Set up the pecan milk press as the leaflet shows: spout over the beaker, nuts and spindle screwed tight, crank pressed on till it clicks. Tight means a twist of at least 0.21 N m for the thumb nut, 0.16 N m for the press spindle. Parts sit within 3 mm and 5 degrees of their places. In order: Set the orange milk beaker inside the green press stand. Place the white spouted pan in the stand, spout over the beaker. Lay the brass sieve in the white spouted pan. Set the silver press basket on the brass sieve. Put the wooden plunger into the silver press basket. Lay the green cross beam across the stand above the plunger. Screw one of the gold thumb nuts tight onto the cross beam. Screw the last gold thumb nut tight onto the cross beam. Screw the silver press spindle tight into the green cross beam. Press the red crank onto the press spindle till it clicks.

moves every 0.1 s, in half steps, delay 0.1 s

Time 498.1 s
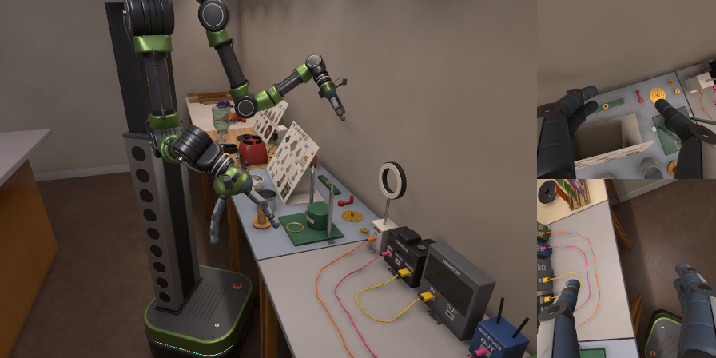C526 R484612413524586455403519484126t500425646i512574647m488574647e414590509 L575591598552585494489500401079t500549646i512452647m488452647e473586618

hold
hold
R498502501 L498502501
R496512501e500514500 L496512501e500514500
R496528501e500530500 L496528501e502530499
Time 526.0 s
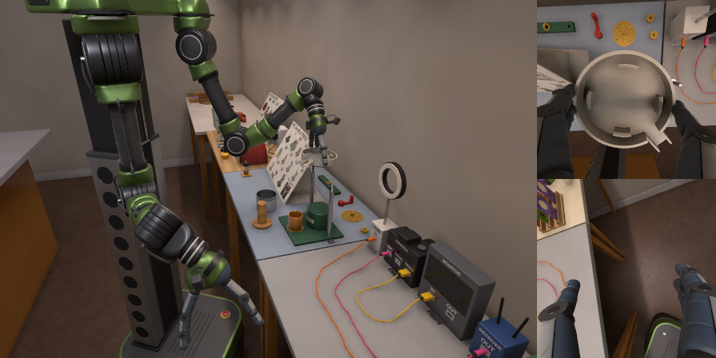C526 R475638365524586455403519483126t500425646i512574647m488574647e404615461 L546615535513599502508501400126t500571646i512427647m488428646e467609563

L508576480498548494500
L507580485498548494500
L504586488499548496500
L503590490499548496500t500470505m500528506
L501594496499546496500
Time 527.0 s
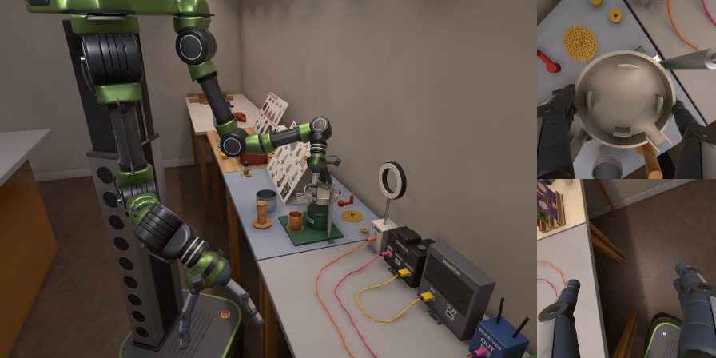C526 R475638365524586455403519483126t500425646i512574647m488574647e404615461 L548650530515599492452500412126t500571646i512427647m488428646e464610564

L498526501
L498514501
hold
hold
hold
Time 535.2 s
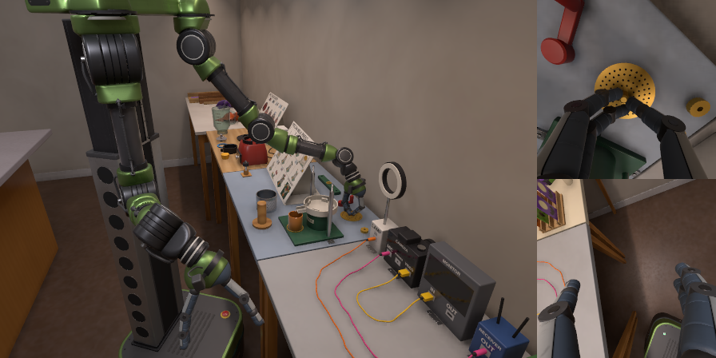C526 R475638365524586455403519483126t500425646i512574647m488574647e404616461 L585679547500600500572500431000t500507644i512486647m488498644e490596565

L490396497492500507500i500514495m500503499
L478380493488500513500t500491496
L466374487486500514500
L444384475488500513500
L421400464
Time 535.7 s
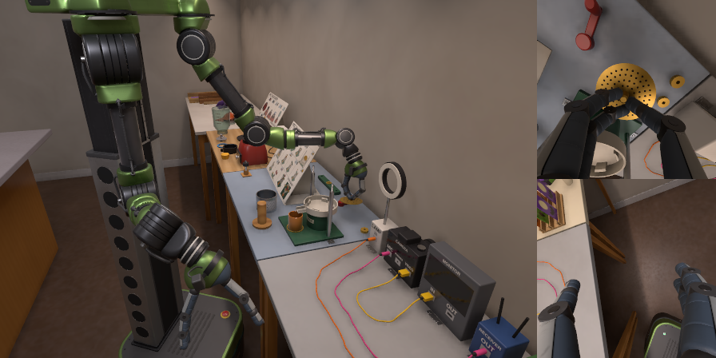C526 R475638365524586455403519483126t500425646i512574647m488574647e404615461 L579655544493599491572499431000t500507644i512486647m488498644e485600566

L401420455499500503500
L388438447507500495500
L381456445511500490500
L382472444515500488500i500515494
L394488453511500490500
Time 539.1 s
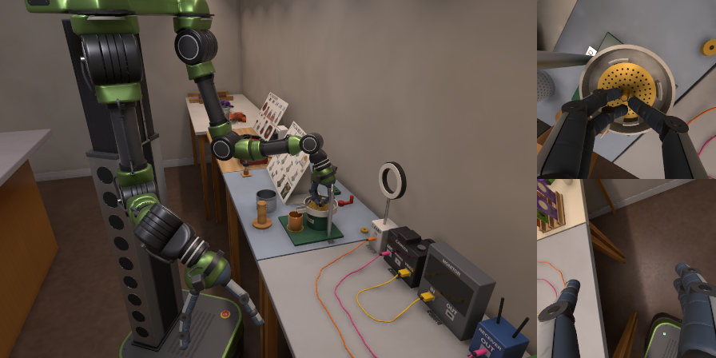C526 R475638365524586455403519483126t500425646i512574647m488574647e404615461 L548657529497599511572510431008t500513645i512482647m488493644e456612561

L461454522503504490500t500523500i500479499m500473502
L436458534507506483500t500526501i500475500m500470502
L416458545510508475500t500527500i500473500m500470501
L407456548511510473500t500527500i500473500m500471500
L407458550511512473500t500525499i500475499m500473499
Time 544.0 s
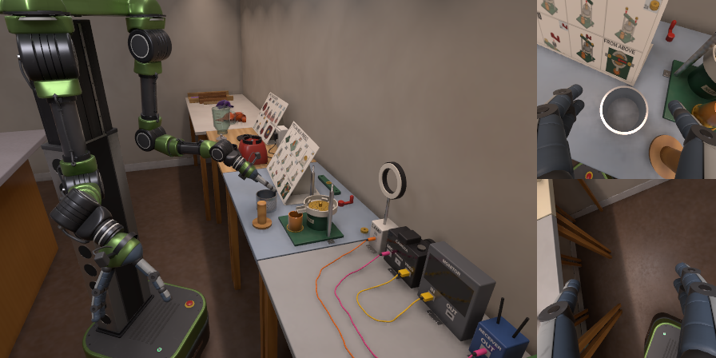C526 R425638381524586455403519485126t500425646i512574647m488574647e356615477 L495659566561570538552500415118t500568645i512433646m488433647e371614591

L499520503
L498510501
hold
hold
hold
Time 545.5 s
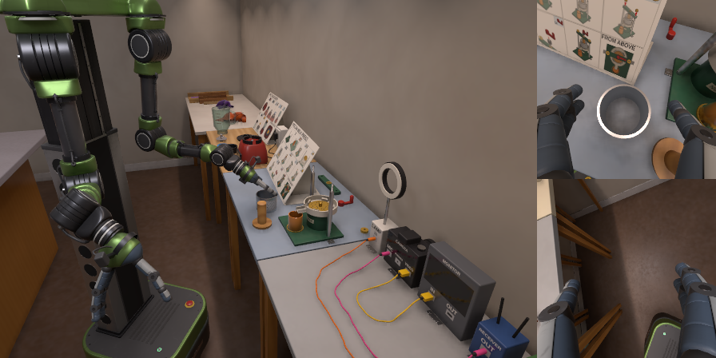C526 R425638381524586455403519485126t500425646i512574647m488574647e356615477 L495663566562569537552500415111t500565645i512436646m488436647e371614591

L496562501t500494500i500506500m500504500
L498560501t500494500i500505500m500504500
L498544501t500494500i500506500m500504500
L498526501t500494500i500506500m500504500
L498512501t500494500i500506500m500504500
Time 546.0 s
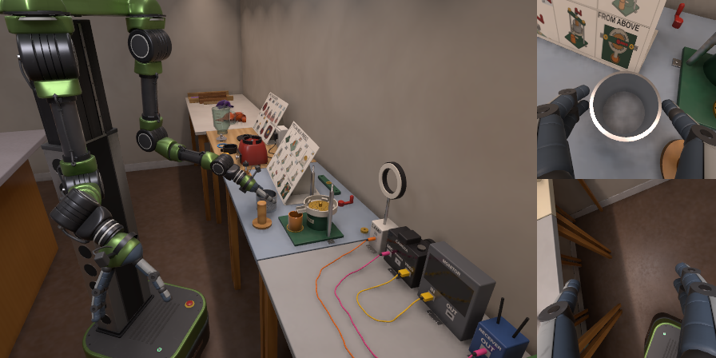C526 R425638381524586455403519485126t500425646i512574647m488574647e356615477 L495673566562569538552500415096t500556645i512444646m488441647e373614591

Lt500494500i500506500m500504500
Lt500494500i500506500m500505500
Lt500499500i500506500m500505500
Li500501500m500505500
L498498501m500505500
Lt500495500i500504500m500502500
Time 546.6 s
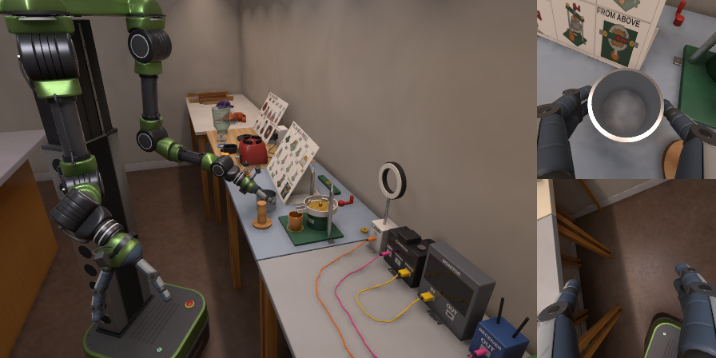C526 R425638381524586455403519485126t500425646i512574647m488574647e356615477 L494673566562569537552500415086t500551645i512449646m488448647e373614591

Lt500485500i500511500m500508500
Lt500477499i500518500m500515500
Lt500475498i500520500m500518500
L501484497t500475497i500522499m500520499
L508458488498500501500
L526432471497500503500
L543416450493502511500t500476498
L559408429491506516500
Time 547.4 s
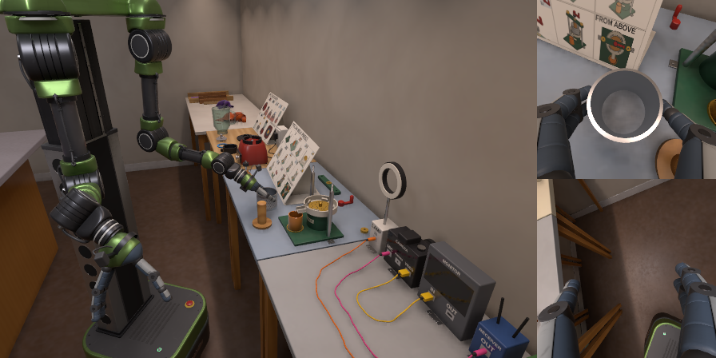C526 R425638381524586455403519485126t500425646i512574647m488574647e356615477 L497667563561570537552500415084t500549645i512449646m488448646e376615590

L570406418487510522500
L575406414486512525500
L577408416486514525500
L581408419490514519500
L583406424493516511500
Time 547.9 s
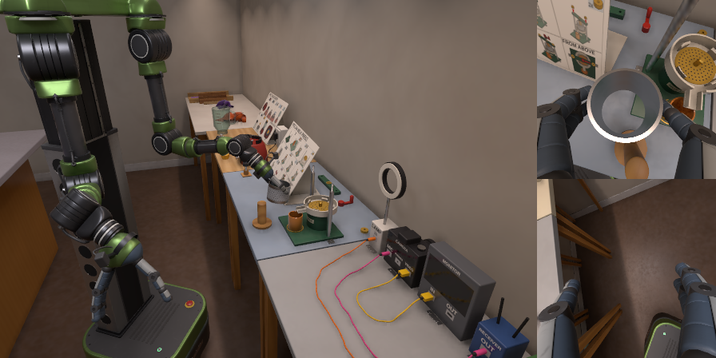C526 R425638381524586455403519485126t500425646i512574647m488574647e356615477 L513647545550583526545500411084t500549645i512449646m488448646e398615580

L588406433498516501500
L592406442503516490500
L598410453506516483500
L604414463510514475500
L603444472509514473500
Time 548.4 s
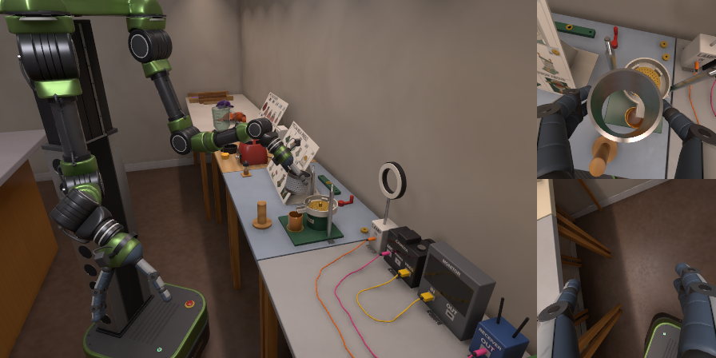C526 R425638381524586455403519485126t500425646i512574647m488574647e356615478 L531631534556580521536500407084t500549645i512449646m488448646e418609571

L593496480507512474500
L570544489506510481500
L543574495503508486500
L519576499
L503564501
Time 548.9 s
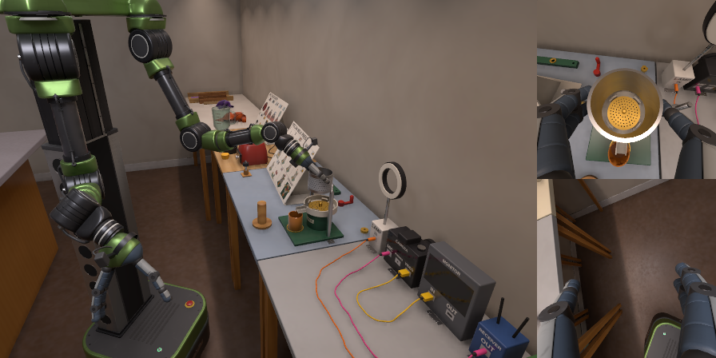C526 R425638381524586455403519485126t500425646i512574647m488574647e356615478 L547634530568570521529500404084t500549645i512449646m488448646e425606569

L496544501
L496528501
L496516501
hold
hold
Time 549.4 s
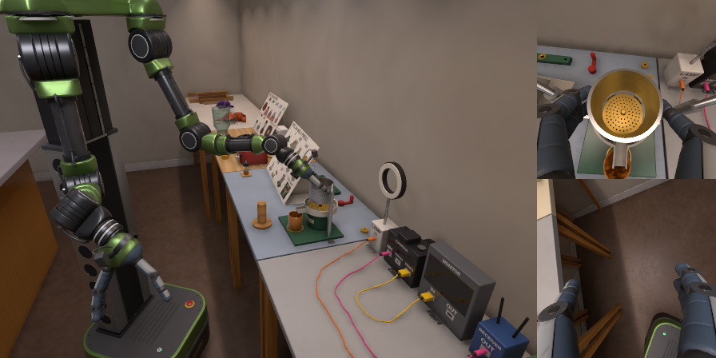C526 R425638381524586455403519485126t500425646i512574647m488574647e356615478 L547642530569570520528500404084t500549645i512449646m488448646e424606569

hold
hold
L498504501
L498510501
L500518500
L498522501
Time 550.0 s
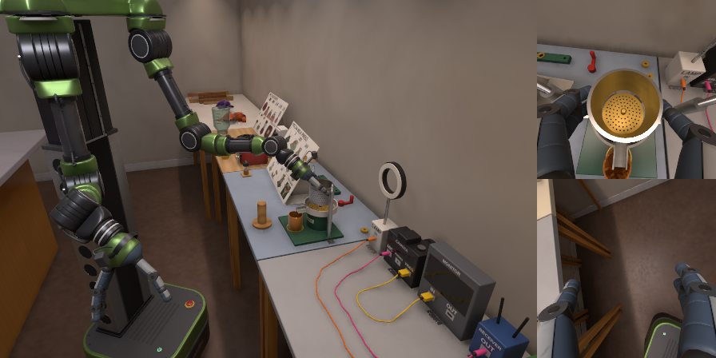C526 R425638381524586455403519485126t500425646i512574647m488574647e356615478 L547644530569570520528500404084t500549645i512449646m488448646e424606569

L498524501
L499522503
L499518503
L497514503
L496508501
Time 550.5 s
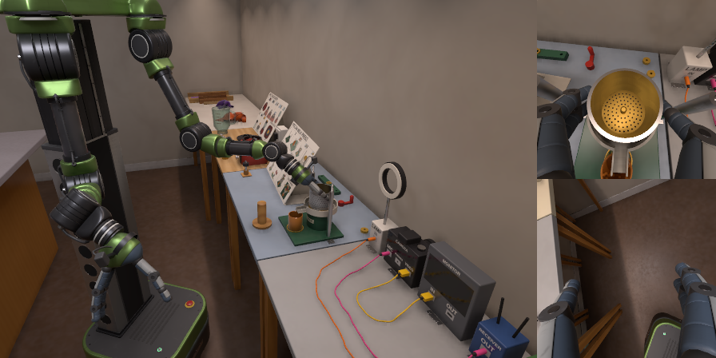C526 R425638381524586455403519485126t500425646i512574647m488574647e356615478 L548649530569570520528500404084t500549645i512449646m488448646e425606569

hold
hold
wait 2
Lt500488500i500511500m500510500
L499492503t500499500i500500501m500500501
L499474503t500501500i500498500m500498500
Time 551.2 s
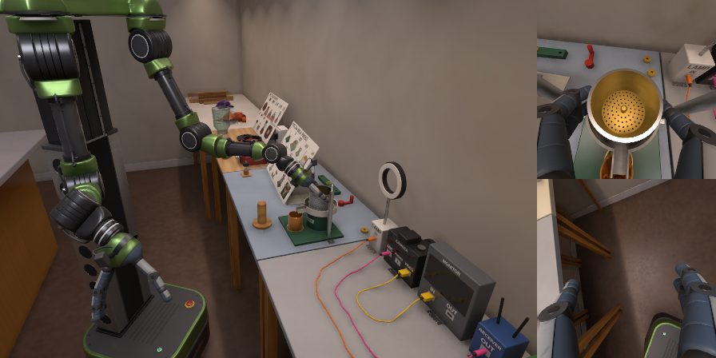C526 R425638381524586455403519485126t500425646i512574647m488574647e356615478 L548650530569570520528500404086t500550645i512448646m488448647e424606569

L499452503t500502500i500498500m500497500
L498436501t500504500i500497500m500497500
L496436501t500510500i500493500m500493500
L498452501t500511500i500492500m500492500
Lm500495500
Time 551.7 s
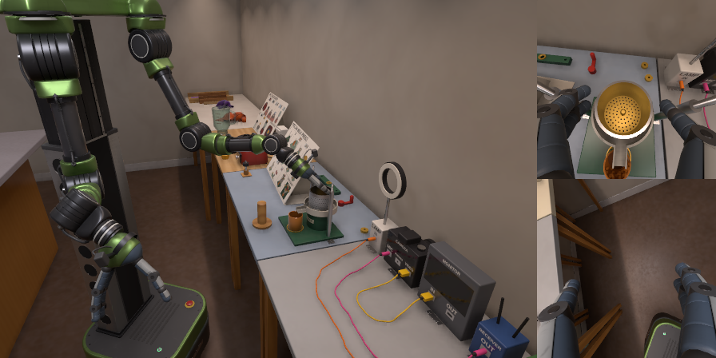C526 R425638381524586455403519485126t500425646i512574647m488574647e356615478 L548639530569570520528500404102t500560645i512441647m488440647e424606569

Lt500503500
hold
hold
L476486505t500490500i500509500m500508500
L453478505t500487501i500512500m500511500
L427480506501506497500t500487500i500512500m500511500
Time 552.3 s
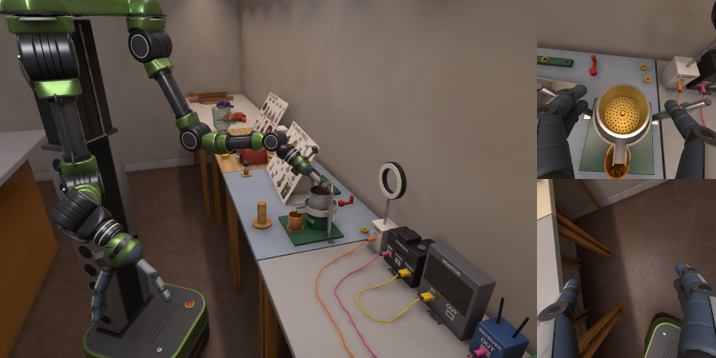C526 R425638381524586455403519485126t500425646i512574647m488574647e356615478 L545637530569570520528500404093t500555645i512445647m488444647e422607570

L410488506502514495500t500488500i500512500m500511500
L394506508504524492500t500489500i500512500m500511500
L381518508502530489500t500495500i500505500m500510500
L373530509502536489500t500496500i500505500m500505500
L371534510500540489500t500497500m500501500
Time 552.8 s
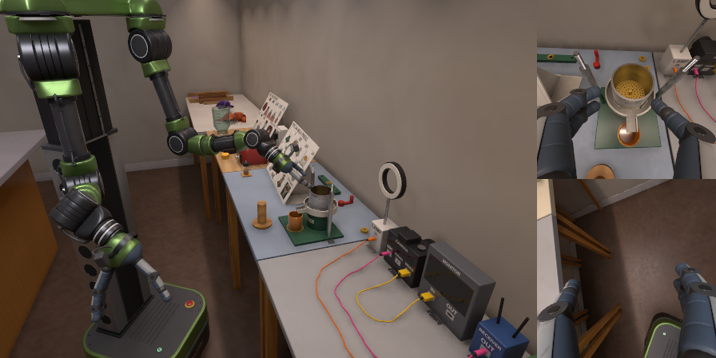C526 R425638381524586455403519485126t500425646i512574647m488574647e356615478 L527637530574566512515500401067t500542646i512458647m488458647e402614578

L372538512501542491500t500488498i500509499m500507499
L374538511499542492500t500496500i500503500m500504500
L377536514500538494500t500502500i500499500m500501500
L385532513499534496500t500506501
L404532517499526496500m500498500
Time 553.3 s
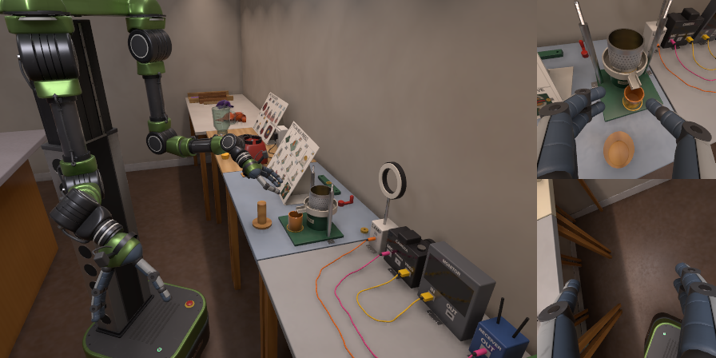C526 R425638381524586455403519485126t500425646i512574647m488574647e356615477 L501645532578562490487500401058t500538645i512462646m488462647e378615589

L427532517499518496500
L456534512499510498500
L478534508
L491528503
L497520503
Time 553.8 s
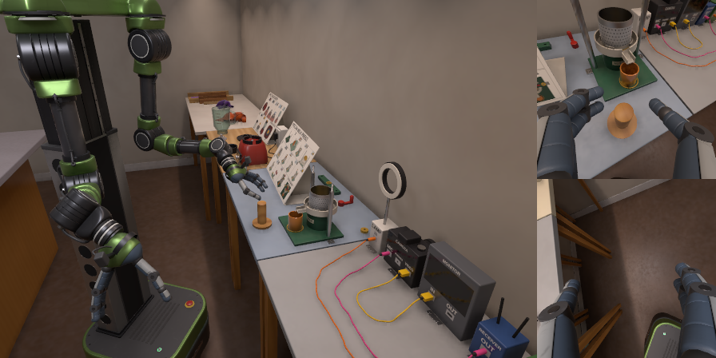C526 R425638381524586455403519485126t500425646i512574647m488574647e356615477 L489652534578560482477500403062t500540646i512461646m488461647e369614592

L498510501
hold
hold
hold
L501524502t500495500i500505500m500505500
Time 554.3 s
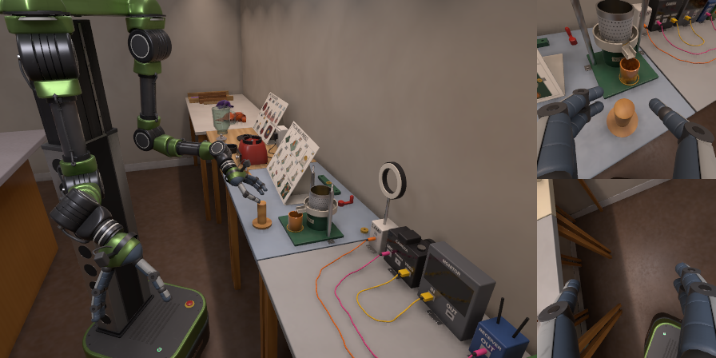C526 R425638381524586455403519485126t500425646i512574647m488574647e356615477 L489654534578560482477500403062t500540646i512461646m488461647e369614592

L501546504500502500500
L501558504t500495500i500505500m500505500
L501554502t500495500i500505500m500505500
L499540503t500495500i500505500m500505500
L496524501t500495500i500505500m500505500
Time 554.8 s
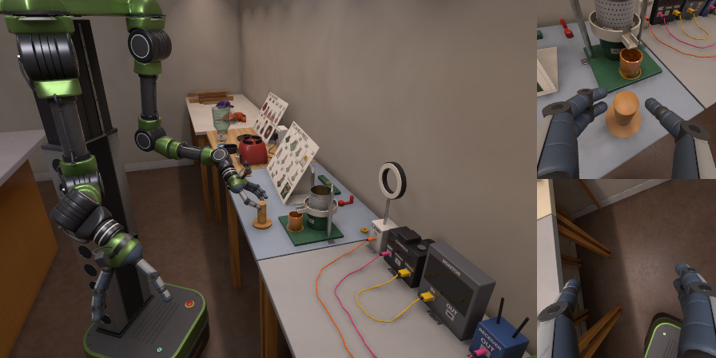C526 R425638381524586455403519485126t500425646i512574647m488574647e356615477 L490663534577560481476500403048t500533646i512468646m488468647e371614591

L496512501t500495500i500505500m500505500
L498504501t500495500i500505500m500505500
Lt500495500i500505500m500505500
Lt500495500i500505500m500505500
Lt500495500i500505500m500505500
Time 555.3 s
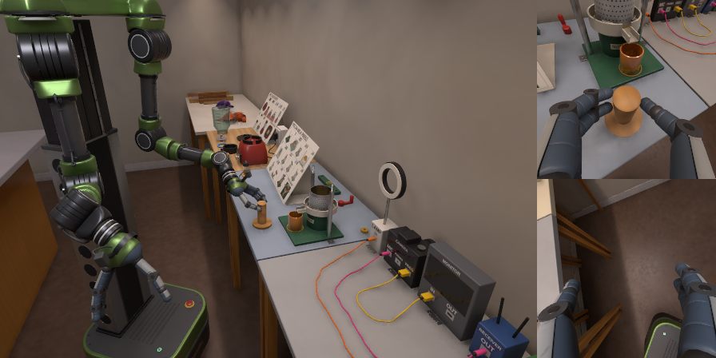C526 R425638381524586455403519485126t500425646i512574647m488574647e356615477 L490665534577560481476500403034t500526646i512475646m488475647e371614591

Lt500497500i500505500m500505500
Lt500495498i500503499m500504499
Lt500486495i500509497m500510497
L503484501t500478490i500516494m500516494
L513458500500498500500t500477490i500518494m500518493
L531426497501496502500m500519493
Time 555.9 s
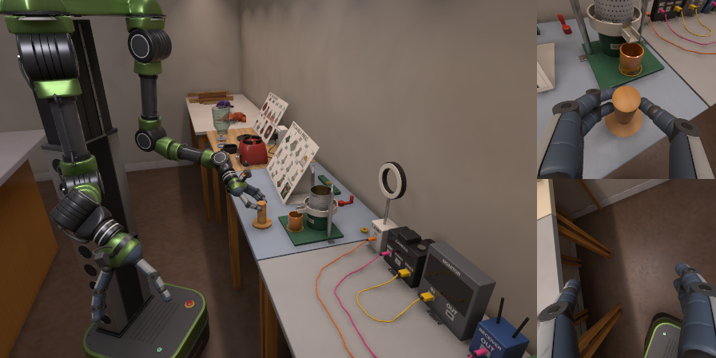C526 R425638381524586455403519485126t500425646i512574647m488574647e356616477 L490663534577561481476500403028t500522644i512477646m488477647e371614591

L551402494501492508500t500479492i500519494
L567386492503490514500
L576380491503486520500
L580376491503484520500
L583378493503484518500
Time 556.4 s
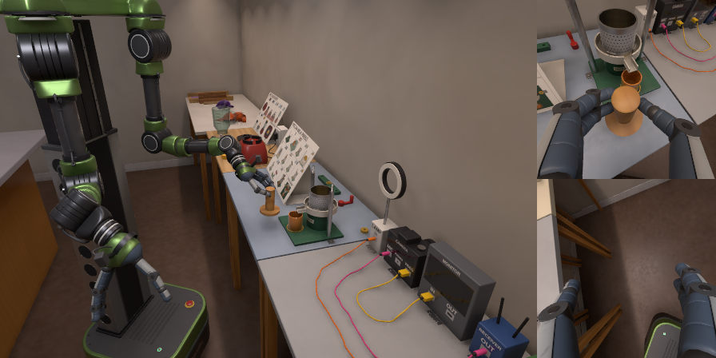C526 R425638381524586455403519485126t500425646i512574647m488574647e356615477 L502644532573567486482500402028t500522644i512477646m488477646e385616586

L588382495502484510500
L593390497501484502500
L600400499499484492500
L610412504500484483500
L618430507499484479500
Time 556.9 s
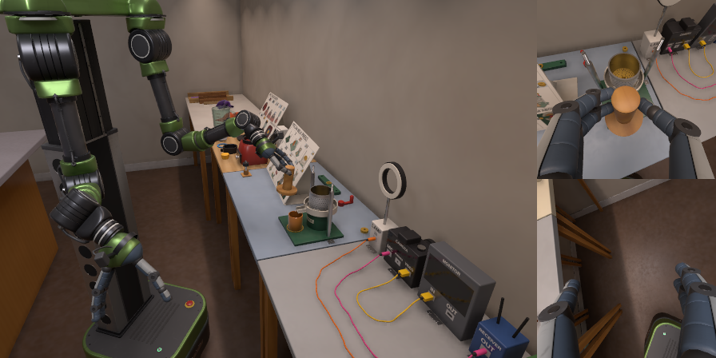C526 R425638381524586455403519485126t500425646i512574647m488574647e356615478 L521622531572570495493500400028t500522644i512477646m488477646e407613578

L621446510499486479500
L611470512500490483500
L592496513500492487500
L561518509
L533528507
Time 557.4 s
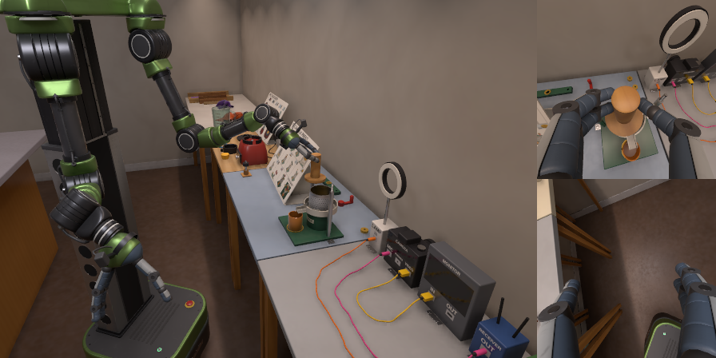C526 R425638381524586455403519485126t500425646i512574647m488574647e356615478 L544615533579561501501500400028t500522644i512477646m488477646e421608575

L512528504
L501522504
L498514501
hold
L498502501
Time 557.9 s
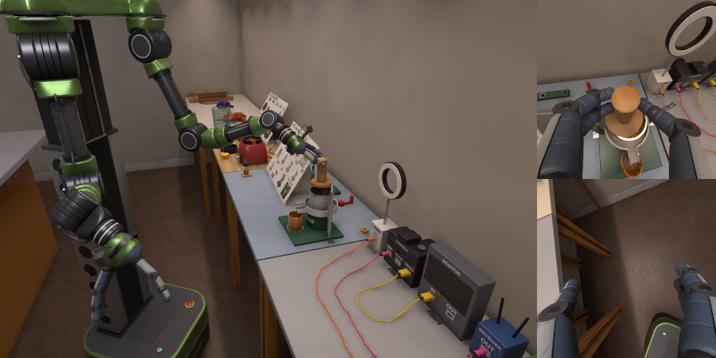C526 R425638381524586455403519485126t500425646i512574647m488574647e356615478 L547620534580560502502500400028t500522644i512477646m488477646e422608575

hold
hold
hold
L500506487503500503500
L502514476506500504500
L502518476
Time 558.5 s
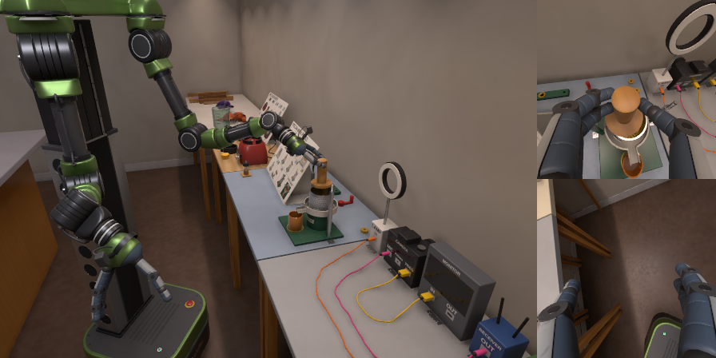C526 R425638381524586455403519485126t500425646i512574647m488574647e356615478 L547621533579561502502501400028t500522644i512477646m488477646e422608574

L501520485503500503500
L498520494
L498520501
L497514503
hold
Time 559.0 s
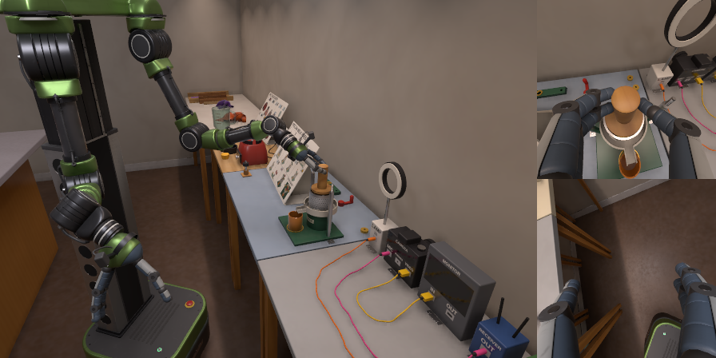C526 R425638381524586455403519485126t500425646i512574647m488574647e356615478 L547625530578562503502503400028t500522644i512477646m488477646e423607573

hold
L498500501
hold
hold
L499524503
L499550503t500480493i500519493m500520493
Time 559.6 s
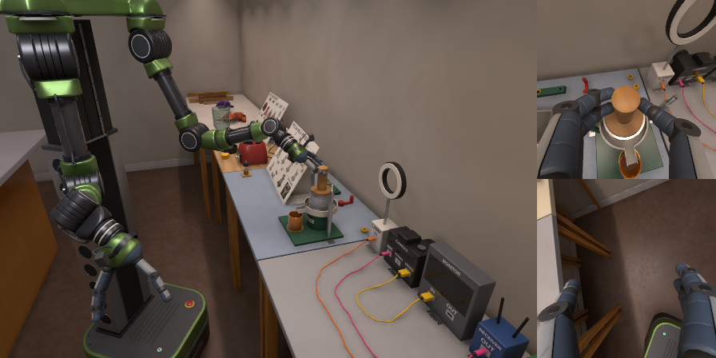C526 R425638381524586455403519485126t500425646i512574647m488574647e356615478 L547627530578562503502503400028t500522644i512477646m488477646e423608573

L497572503
L499574503
L498562501
L498546501
L496526501
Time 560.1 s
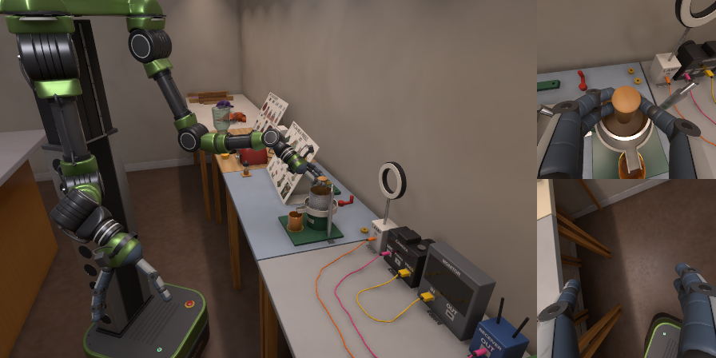C526 R425638381524586455403519485126t500425646i512574647m488574647e356615478 L547640530578562503502503400028t500523645i512477646m488477646e421608574

hold
hold
hold
Lt500484495i500514495m500515495
L498494501t500495499i500505499m500505499
L493476505t500501500i500499500m500499500
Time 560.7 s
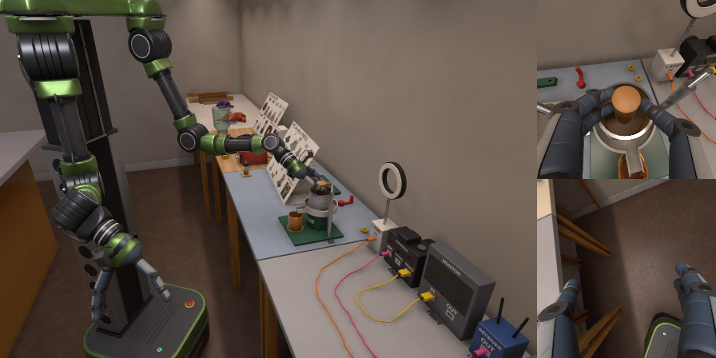C526 R425638381524586455403519485126t500425646i512574647m488574647e356615478 L547642530578562503502503400029t500523645i512477646m488477647e421608574

L486460507t500502500i500498500m500498500
L468458518t500503500i500497500m500497500
L450472527t500503500i500496500m500496500
L435486537t500512500i500488500m500488500
L424492543501504502500t500514500i500486500m500486500
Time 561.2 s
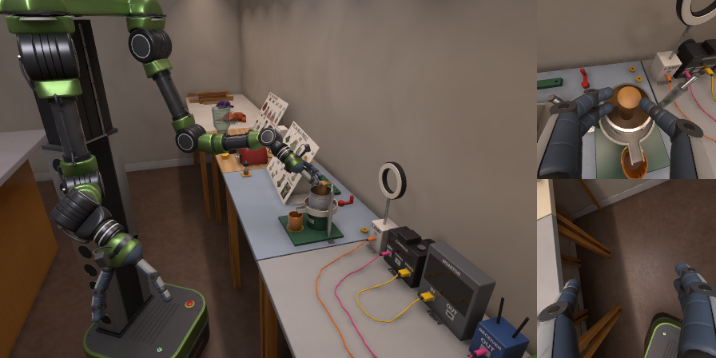C526 R425638381524586455403519485126t500425646i512574647m488574647e356615478 L542636533578562503502503400038t500528645i512473646m488473647e415611576

L417494557498510507500
L409494570498516511500t500506500
L406492586498522518500
L403492596499526522500
L402492598503528525500
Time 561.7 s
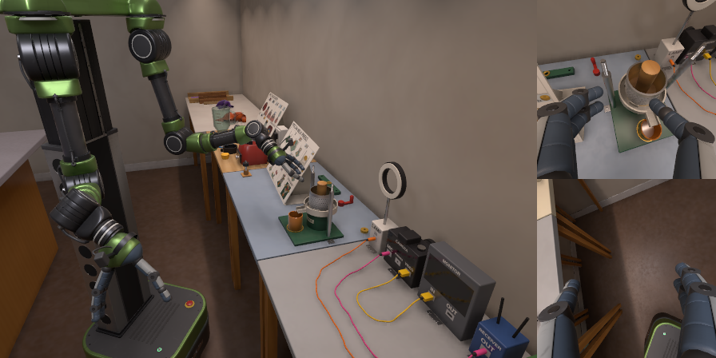C526 R425638381524586455403519485126t500425646i512574647m488574647e356615478 L524635546574567496492502400064t500541645i512460646m488460647e400614583

L400494597503530526500
L401496590503528526500
L404496585503526525500
L413498575503522520500
L426498564504516516500
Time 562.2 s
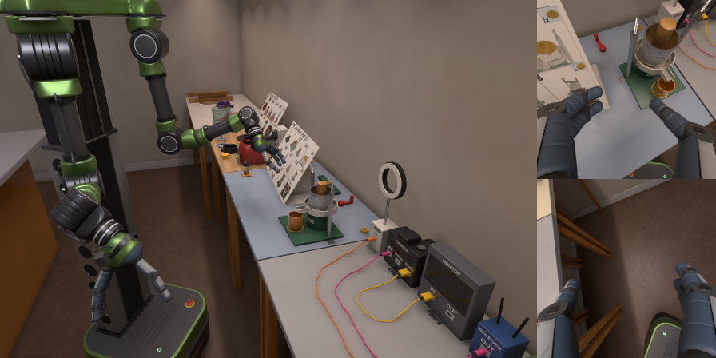C526 R425638381524586455403519485126t500425646i512574647m488574647e356615477 L505634564559579484473500404064t500541645i512460646m488460647e393615586

L450500542504510511500
L472498523
hold
hold
L498500501500500500500
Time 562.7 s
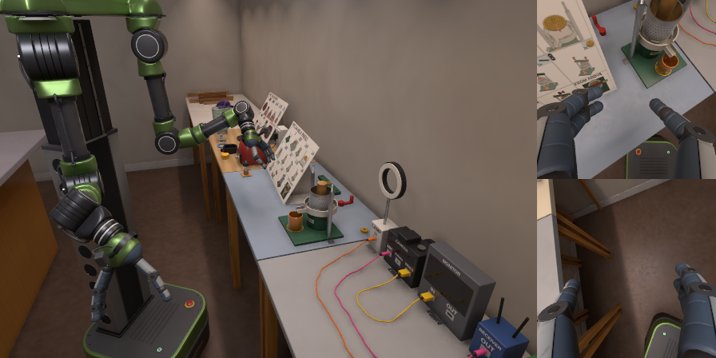C526 R425638381524586455403519485126t500425646i512574647m488574647e356615477 L496634571554582482467500405064t500541645i512460646m488460647e391615586

hold
hold
R498494501 L498496501
R498484501e500486500 L498484501e502486499
R498468501e500468500 L499468503e502468499
R498450501e500452500 L499450503e503452501
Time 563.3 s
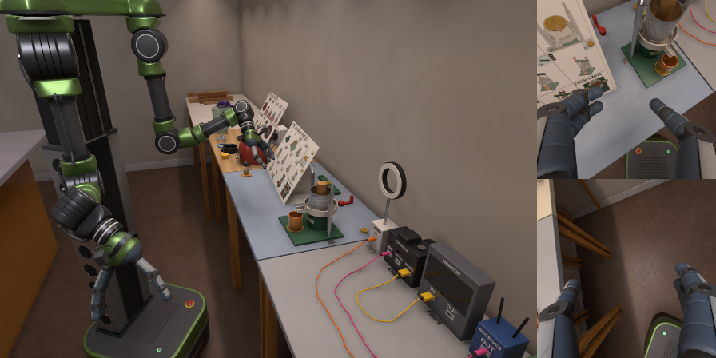C526 R425636381524586455403519485126t500425646i512574647m488574647e356614477 L496632570554582482467500405064t500541645i512460646m488460647e391614586

R498436501e501446497 L499436503e504446500
R498434501e501444497 L498434501e504444500
R498434501e501444497 L498434501e504444500
R498440501e500444500 L498440501e502444499
R498442501e500444500 L498442501e502444499
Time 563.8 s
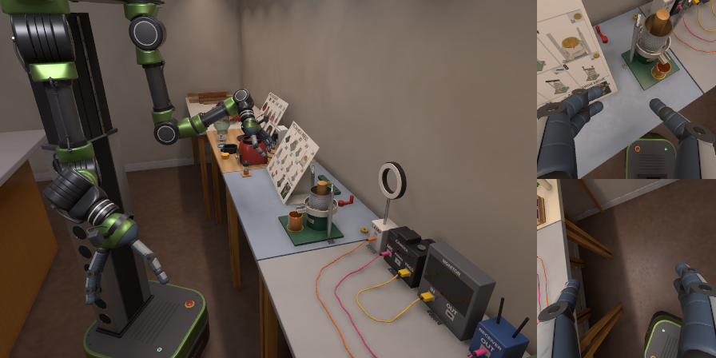C526 R425622381524586455403519485126t500425646i512574647m488574647e356603477 L496618571554582482467500405064t500541645i512460646m488460647e392602586

R498446501e500444500 L498446501e500444500
R498444501e500444500 L498444501e500444500
R499446503e500444500 L498446501e500444500
R499454503e499444503 L498454501e497444499
R499470503e499458503 L498470501e496458500
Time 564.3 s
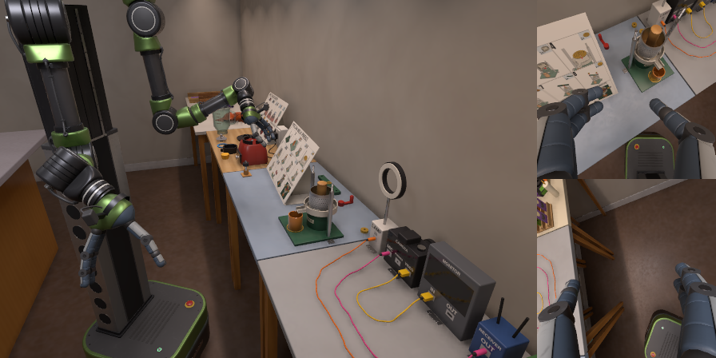C526 R425612381524586455403519485126t500425646i512574647m488574647e356591477 L496608570554582482467500405064t500541645i512460646m488460647e392591586

hold
hold
hold
hold
B502501499
B507503497
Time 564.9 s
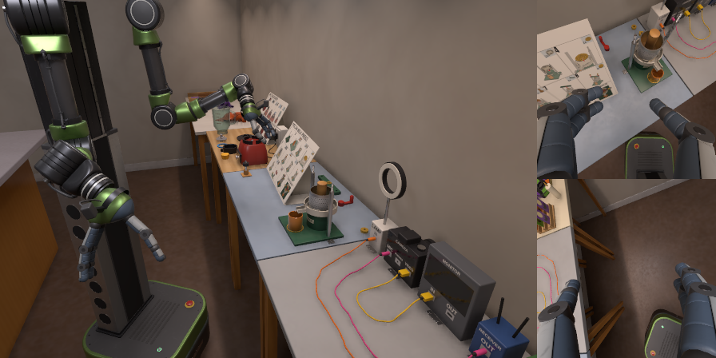C526 R425611381524586455403519485126t500425646i512574647m488574647e356588477 L497607570554582482467500405064t500541645i512460646m488460647e391588586

R498498501 B516508493
B525513488
L508504503 B534518483
B542522479
B549526476
